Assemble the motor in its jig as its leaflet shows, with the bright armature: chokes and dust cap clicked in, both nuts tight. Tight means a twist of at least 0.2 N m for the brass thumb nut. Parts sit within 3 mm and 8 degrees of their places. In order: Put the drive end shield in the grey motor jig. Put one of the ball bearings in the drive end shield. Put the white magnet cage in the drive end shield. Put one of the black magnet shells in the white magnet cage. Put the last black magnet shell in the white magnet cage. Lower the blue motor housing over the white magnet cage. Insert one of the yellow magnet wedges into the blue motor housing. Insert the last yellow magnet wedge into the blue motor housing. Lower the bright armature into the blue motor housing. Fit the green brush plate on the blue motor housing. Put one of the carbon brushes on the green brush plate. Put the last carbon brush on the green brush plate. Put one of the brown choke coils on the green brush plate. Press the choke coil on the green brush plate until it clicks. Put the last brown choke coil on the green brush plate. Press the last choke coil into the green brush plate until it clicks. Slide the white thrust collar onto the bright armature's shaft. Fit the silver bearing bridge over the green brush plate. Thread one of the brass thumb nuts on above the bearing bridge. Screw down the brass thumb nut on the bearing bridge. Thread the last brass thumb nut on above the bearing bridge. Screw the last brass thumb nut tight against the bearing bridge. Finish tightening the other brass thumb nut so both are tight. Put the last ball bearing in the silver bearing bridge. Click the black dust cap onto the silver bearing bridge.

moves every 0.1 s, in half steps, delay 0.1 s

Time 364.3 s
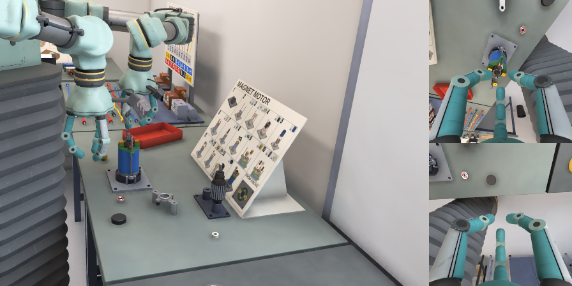C521 R441595470500600500478500402025t500479646i518510647m482510647e401516415 L453595530492599509473506404033t500525646i521488646m479488647e474540593

L494496501490500490500
L497498498
hold
hold
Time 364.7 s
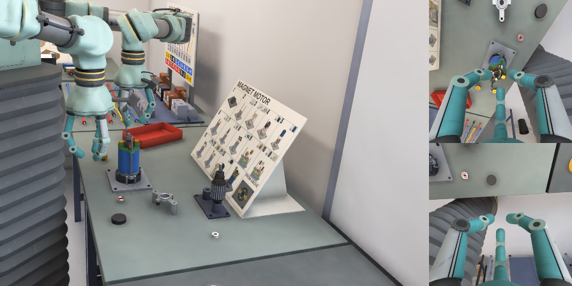C521 R441594470500600500478500402025t500479646i518510647m482510647e401516415 L452595531500600500473500404034t500525646i521487647m479488647e473540597

hold
B500500504
B500500516
B500500533
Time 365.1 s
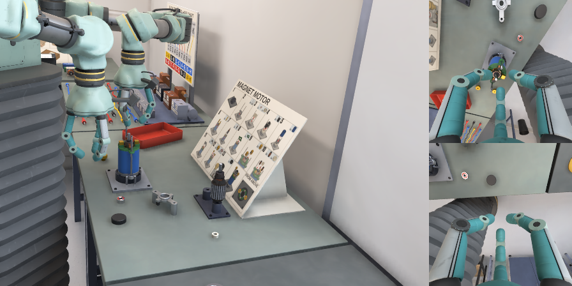C521 R441595470500600500478500402025t500479646i518510647m482510647e402516415 L452595531500600500473500404034t500525646i521487647m479488647e472540598

B499501549
B499501560
L498498503500500500500 B499501565
B499501566
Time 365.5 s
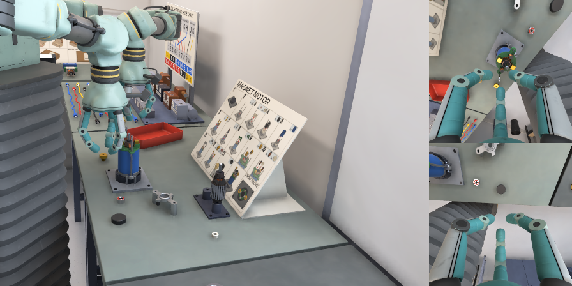C521 R448595485500600500494500400025t500479646i518510647m482510647e421516426 L450595547500600500489500401034t500525646i521487647m479488647e457540619

B499501561
B500501550
B500500535
B500500519
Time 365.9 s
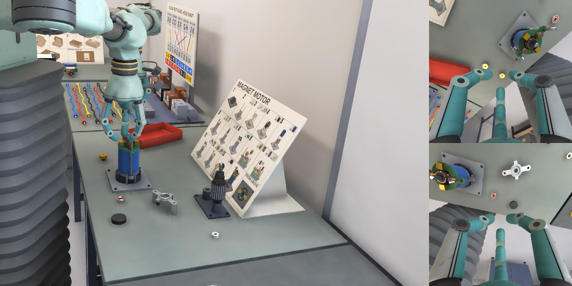C521 R453594501500600500509500400025t500479646i518510647m482510647e433516436 L445595563500600500504500400034t500525646i521487647m478488647e444540632

B500500512
B500501519
B500501536
B500501551
